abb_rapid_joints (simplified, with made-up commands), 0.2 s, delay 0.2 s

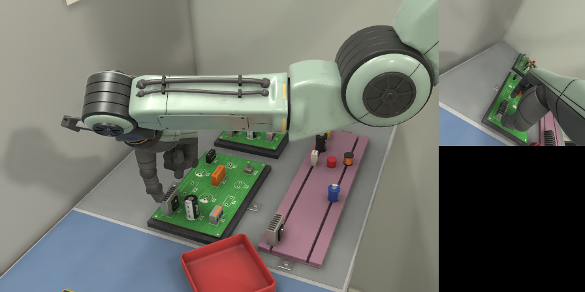R joints -24 33 59 -35 -103 106, 649 120 84, 0 0 -100, 5 -100 0, 31, tips 20 22 149, 19 90 150, 8 53 79, -14 51 70. Torso joints 729. Base. Camera 217 639 603, 43 -71 -56, -87 -48 -7
MoveAbsJ [-24.0,32.8,58.6,-35.5,-103.5,106.2], v10, fine, tool0;
g_MoveTo 30.9;
Set_thumb [19.5,21.6,148.6];
Set_index [19.4,90.2,150.1];
Set_middle [8.4,53.0,79.0];
Set_ring [-13.6,50.6,70.3];
Set_torso [729.5];
Set_base [0.0,0.0,0.0];

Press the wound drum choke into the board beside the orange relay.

MoveAbsJ [-22.1,25.2,72.4,-36.8,-107.4,100.7], v300, fine, tool0;
g_MoveTo 30.8;
Set_thumb [19.6,21.7,148.6];
Set_index [19.5,91.3,150.2];
Set_middle [7.4,52.4,88.6];
Set_ring [-13.6,48.1,79.3];
